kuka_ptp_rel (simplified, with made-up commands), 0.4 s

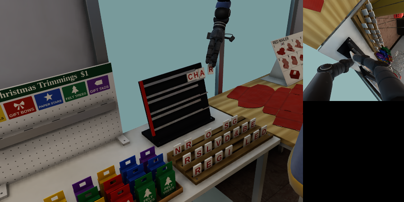R joints 99 61 -114 81 -71 39 -10, 755 -488 251, -13 53 -84, -49 70 52, 23, tips 0 -10 175, 15 8 176, -15 63 178. Torso joints 849. Camera 78 490 627, 69 -58 -43, -67 -74 -9

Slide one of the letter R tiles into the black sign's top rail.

PTP_REL {A1 -1.44, A2 -0.17, A3 2.35, A4 2.41, A5 2.13, A6 -1.64, A7 4.75}
GRIP(7.6)
